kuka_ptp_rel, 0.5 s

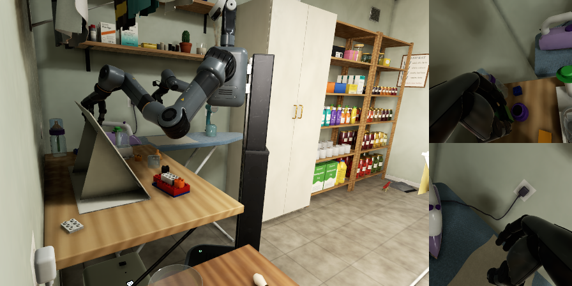R joints 4 62 -17 137 24 -102 87, 471 -330 184, 1 0 -100, 71 -71 0, 43, tips 17 17 123, 26 76 125, 6 76 125, -13 40 66. L joints 23 36 -21 115 31 -81 23, 591 179 170, 2 0 -100, -96 29 -2, 25, tips 16 -24 123, 25 -66 125, 6 -66 124, -13 -42 57. Torso joints 780. Base. Camera 35 1207 347, 4 -97 -23, -100 -5 5

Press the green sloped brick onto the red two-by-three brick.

R: GRIP(43.0)
L: PTP_REL {A1 -13.21, A2 12.50, A3 15.37, A4 9.85, A5 40.80, A6 -3.72, A7 -48.64}
L: GRIP(10.6)
